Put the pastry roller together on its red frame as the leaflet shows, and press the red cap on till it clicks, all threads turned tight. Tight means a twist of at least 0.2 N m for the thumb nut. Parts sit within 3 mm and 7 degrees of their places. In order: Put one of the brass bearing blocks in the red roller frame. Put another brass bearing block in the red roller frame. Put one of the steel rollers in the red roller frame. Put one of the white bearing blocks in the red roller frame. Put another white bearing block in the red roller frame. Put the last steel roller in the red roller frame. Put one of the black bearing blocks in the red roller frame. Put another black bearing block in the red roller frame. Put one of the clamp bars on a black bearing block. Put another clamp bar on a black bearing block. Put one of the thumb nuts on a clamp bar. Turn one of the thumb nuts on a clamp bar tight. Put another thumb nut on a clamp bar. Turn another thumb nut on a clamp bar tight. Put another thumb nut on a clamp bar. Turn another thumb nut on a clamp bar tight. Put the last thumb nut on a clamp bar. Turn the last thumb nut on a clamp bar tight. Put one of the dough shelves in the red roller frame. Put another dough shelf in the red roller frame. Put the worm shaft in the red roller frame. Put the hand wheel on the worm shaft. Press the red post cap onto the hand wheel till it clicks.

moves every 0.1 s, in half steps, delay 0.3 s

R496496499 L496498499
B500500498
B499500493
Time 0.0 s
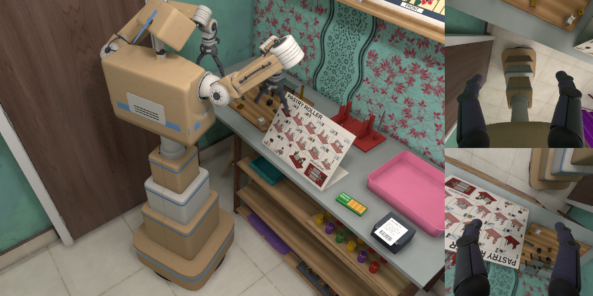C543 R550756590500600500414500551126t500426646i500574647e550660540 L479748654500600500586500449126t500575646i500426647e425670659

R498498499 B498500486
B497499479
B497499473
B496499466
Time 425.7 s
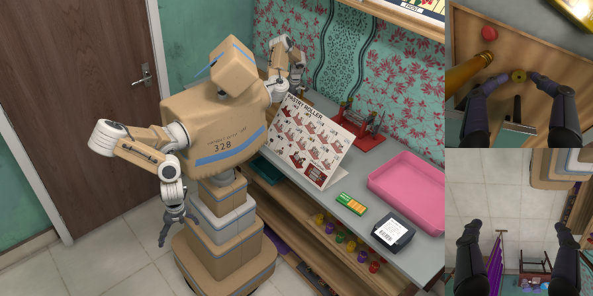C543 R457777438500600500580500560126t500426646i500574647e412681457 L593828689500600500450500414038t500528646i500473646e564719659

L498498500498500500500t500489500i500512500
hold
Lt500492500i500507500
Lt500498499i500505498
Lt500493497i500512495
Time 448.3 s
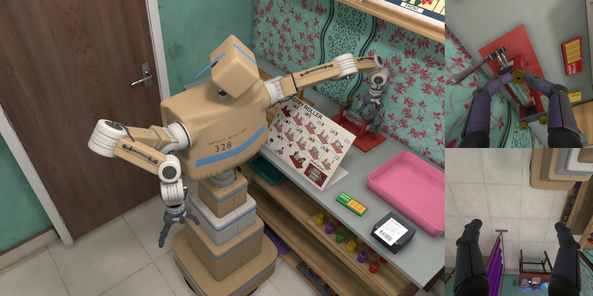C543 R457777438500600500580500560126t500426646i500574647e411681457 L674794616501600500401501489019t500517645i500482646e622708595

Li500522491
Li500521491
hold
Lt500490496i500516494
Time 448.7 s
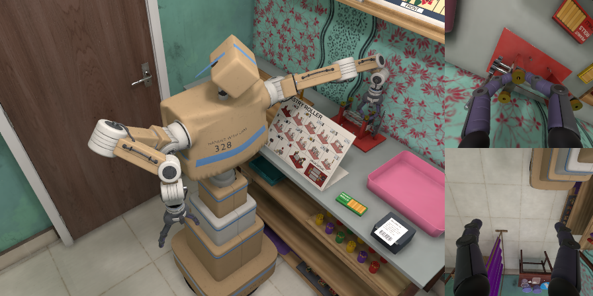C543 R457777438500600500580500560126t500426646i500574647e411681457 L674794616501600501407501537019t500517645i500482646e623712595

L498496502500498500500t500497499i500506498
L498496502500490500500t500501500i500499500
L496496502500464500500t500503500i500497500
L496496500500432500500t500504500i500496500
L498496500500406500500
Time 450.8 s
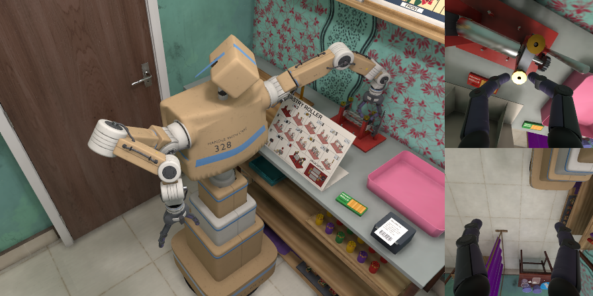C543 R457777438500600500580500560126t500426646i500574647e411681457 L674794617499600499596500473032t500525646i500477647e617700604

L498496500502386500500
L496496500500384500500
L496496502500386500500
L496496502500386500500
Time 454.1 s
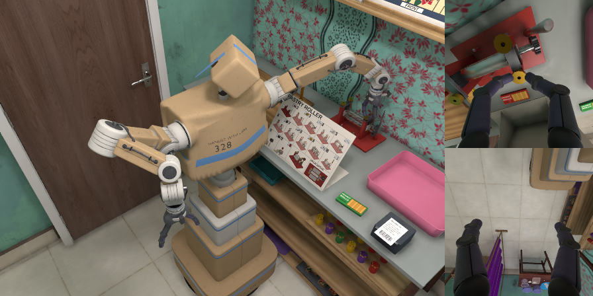C543 R457777438500600500580500560126t500426646i500574647e411681457 L674794616499600500516500401018t500518645i500483645e618701600

L496496502498614500500i500536480
L496496502498616500500
L496496502500614500500
L496496502500610500500
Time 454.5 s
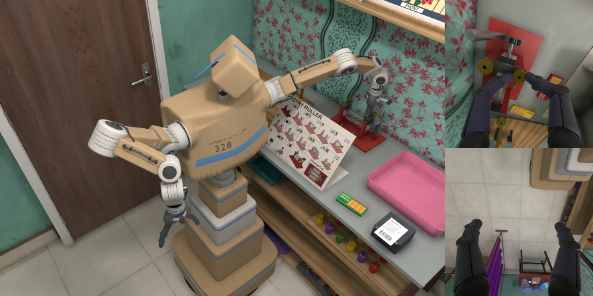C543 R457777438500600500580500560126t500426646i500574647e411682457 L674794616500600501437501422018t500518644i500483646e620704596

L496496502500598500500t500477489i500535481
L496496502500580500500t500478490i500534482
L496496502500550500500
Lt500479490i500533482
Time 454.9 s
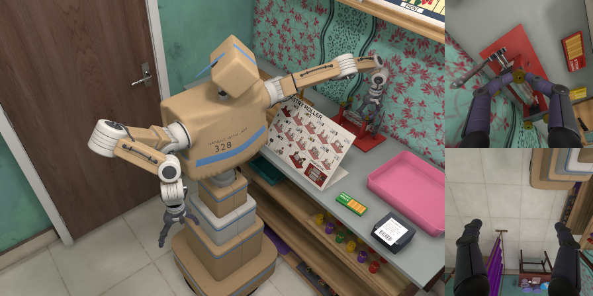C543 R457777438500600500580500560126t500426646i500574647e411682457 L674794616501600501400501497018t500518644i500483646e622709595

L496496502500502500500t500479491i500533483
hold
Lt500484494i500525489
L496496502500496500500t500495498i500509497
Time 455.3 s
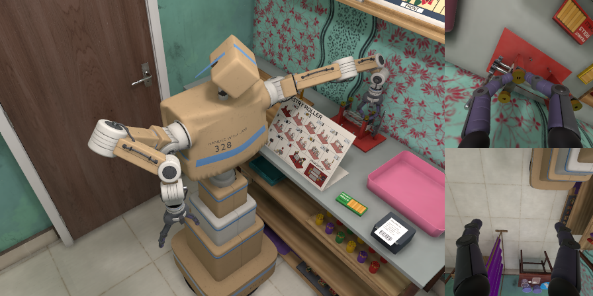C543 R457777438500600500580500560126t500426646i500574647e411682457 L674794616501600500407501536019t500518644i500483646e623711595

L496496502500488500500t500501500i500499500
L496496502500462500500t500503500i500498500
L498496502500432500500t500504500i500498500
L498498500500406500500
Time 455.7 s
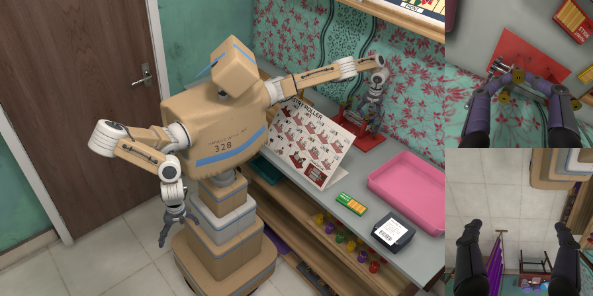C543 R457777438500600500580500560126t500426646i500574647e411682457 L674794616501600500406500535020t500518645i500481646e623711596

L498498500500390500500i500500499
L498496500500384498500t500499500
L498496500500384498500t500500501i500498500
L496496500502384500500t500501501
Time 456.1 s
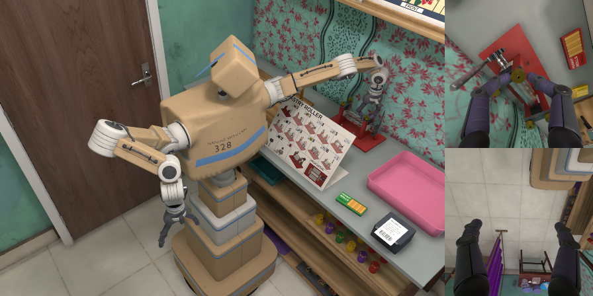C543 R457777438500600500580500560126t500426646i500574647e411681457 L674794617500600500402500480027t500522645i500478647e622709596

L496496500502384500500t500502501
L498496500500384498500
L498496500500384498500i500499500
L498496500500384500500t500501500
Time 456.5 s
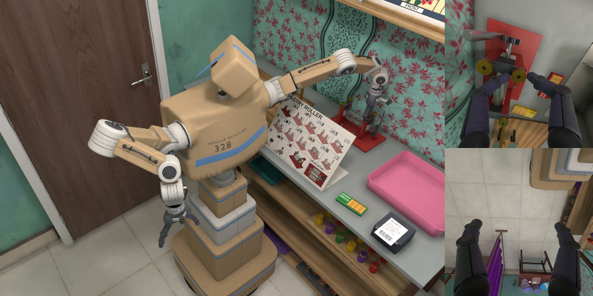C543 R457777438500600500580500560126t500426646i500574647e411681457 L674794617499600501461500408029t500523646i500477646e620703597

L498496500502384500500
L498496502502384500500
L496496502502386500500
L496496500500384500500
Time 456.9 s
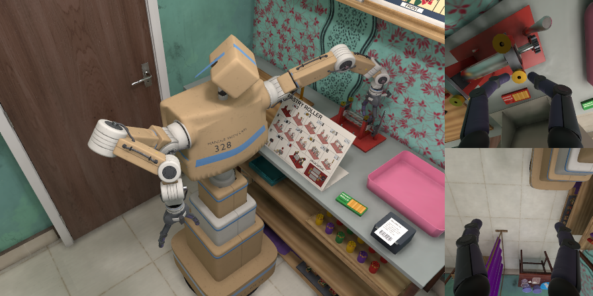C543 R457777438500600500580500560126t500426646i500574647e411681457 L674794616499600500546500411031t500524646i500476646e618701601

L496496500500384498500
L498496500502384498500
L498496502502386500500
L498496502500386500500
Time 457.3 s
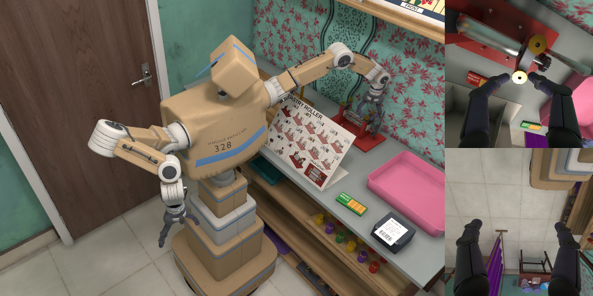C543 R457777438500600500580500560126t500426646i500574647e411681457 L674794616499600499594500466031t500524646i500476646e617700603

L498496500500386500500
L496498500500386500500
L496496500500384500500
L496496502500384500500
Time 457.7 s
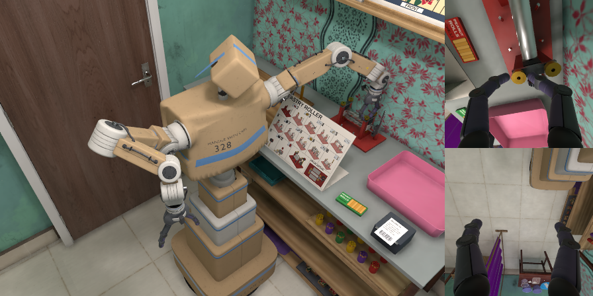C543 R457777438500600500580500560126t500426646i500574647e411681457 L674794617500600499582500558031t500524646i500476646e616701608

L496496500500386500500
L496498500500400502500
L496498502500418502500
L498496502500454500500
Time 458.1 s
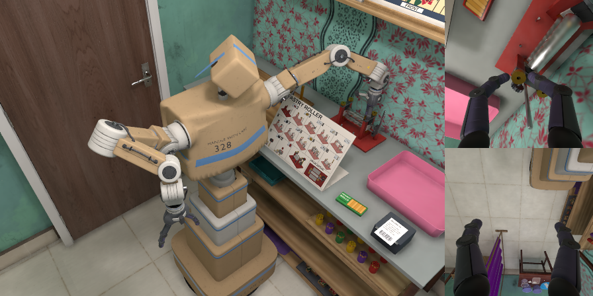C543 R457777438500600500580500560126t500426646i500574647e411681457 L674794617501600499519501598032t500524646i500476646e617704610

L496496502500482500500
L496496500
hold
Lt500495500i500506500
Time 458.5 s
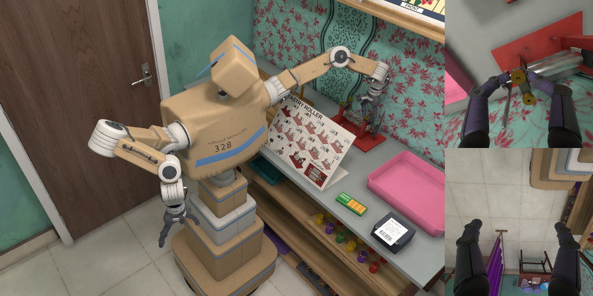C543 R457777438500600500580500560126t500426646i500574647e411681457 L674794617500600499470501595032t500524646i500476646e617706611

L498496502500504500500i500510500
L498496502500506500500t500495500i500505500
L496496500500506498500t500495500i500499500
L496496502500510498500t500499500i500503499
L496496502500534500500t500487495i500523491
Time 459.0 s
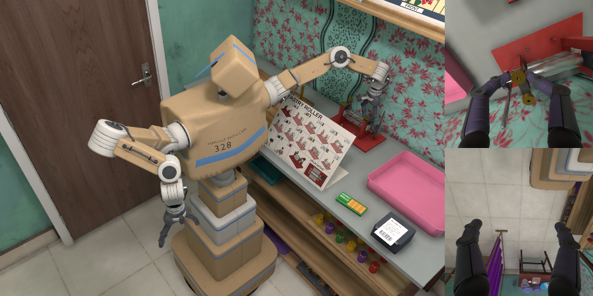C543 R457777438500600500580500560126t500426646i500574647e411681457 L674794616500600499471501596024t500521646i500480647e617707611

L498496500500562500500t500475487i500540478
L496496500500584500500t500467480i500549466
L496496500500600500500
L496496500500606500500
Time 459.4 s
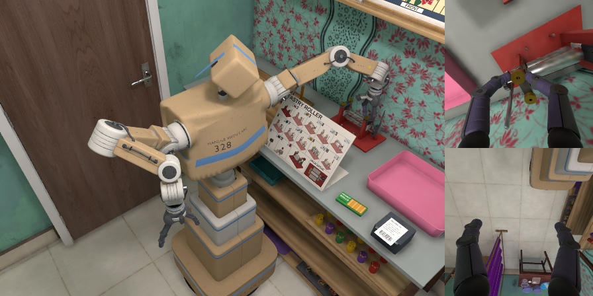C543 R457777438500600500580500560126t500426646i500574647e411681457 L674794616500600499489501599020t500518646i500481647e617705611

L496494500500606498500t500468481
L496494500500606498500
L496494500500606500500
L496496500500608500500
